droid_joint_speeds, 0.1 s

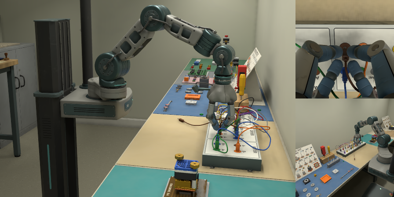R joints 61 -46 36 86 0 58 -56, 572 -256 89, 0 0 -100, 75 66 0, 20, tips 0 -18 158, 18 0 157, 0 21 158, -18 0 158. Torso joints 555. Base. Camera 491 -1611 525, -14 96 -24, 99 14 1

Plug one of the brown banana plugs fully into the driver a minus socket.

[0.00, 0.00, 0.00, 0.00, 0.00, 0.00, 0.00, 0.94, 0.000, 0.020, 0.001, -0.016, 0.000, 0.000, 0.000, -0.016, 0.000, 0.011, 0.000, 0.001, 0.000, 0.000, 0.000, 0.00]
